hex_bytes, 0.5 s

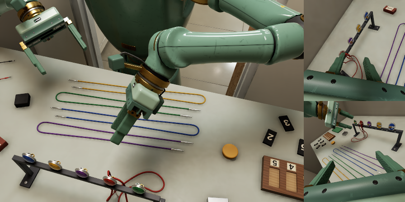R -230 508 511, 58 45 -69, -80 13 -59, 110. L -74 517 298, -55 67 -50, -11 54 84, 50. Camera 699, 0 81 59, 100 0 0

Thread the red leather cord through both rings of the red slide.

8008008008008008000008688A865D8C877F4CB8C7
